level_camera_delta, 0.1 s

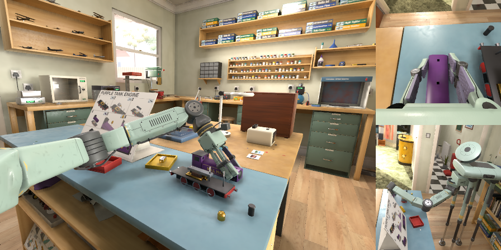R 158 264 575, 56 70 -43, -61 1 -79, 43. Base. Camera 294, 0 20 98, 100 -2 0

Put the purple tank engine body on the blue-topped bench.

R500501500500500501520 B500500500
